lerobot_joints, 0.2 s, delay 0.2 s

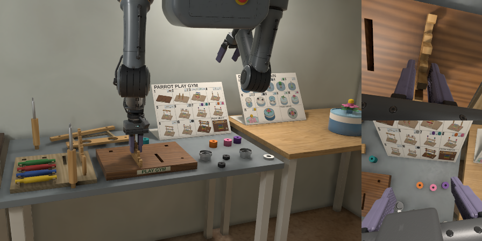R joints -6 -8 6 139 22 -107 -48, 408 -257 435, 47 17 -87, 34 -94 0, 94. L joints -27 6 -10 101 -4 -73 19, 244 208 83, 0 0 -100, -6 100 0, 24. Torso joints 739. Base. Camera -1145 481 615, 91 -30 -28, -31 -95 3
{"right_j1.pos": -5.9, "right_j2.pos": -8.2, "right_j3.pos": 6.0, "right_j4.pos": 139.3, "right_j5.pos": 21.9, "right_j6.pos": -107.0, "right_j7.pos": -48.3, "right_grip.pos": 100, "left_j1.pos": -26.8, "left_j2.pos": 6.5, "left_j3.pos": -9.9, "left_j4.pos": 100.6, "left_j5.pos": -4.2, "left_j6.pos": -73.0, "left_j7.pos": 19.0, "left_grip.pos": 25, "t1.pos": 738.5, "forward.pos": 0.0, "left.pos": 0.0, "turn_left.pos": 0.0}

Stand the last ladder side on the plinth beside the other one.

{"right_j1.pos": -5.9, "right_j2.pos": -8.2, "right_j3.pos": 6.0, "right_j4.pos": 139.3, "right_j5.pos": 21.9, "right_j6.pos": -107.0, "right_j7.pos": -48.3, "right_grip.pos": 100, "left_j1.pos": -27.5, "left_j2.pos": 6.4, "left_j3.pos": -9.5, "left_j4.pos": 102.6, "left_j5.pos": -4.5, "left_j6.pos": -74.4, "left_j7.pos": 18.9, "left_grip.pos": 25, "t1.pos": 738.6, "forward.pos": -0.1, "left.pos": -0.1, "turn_left.pos": 0.0}
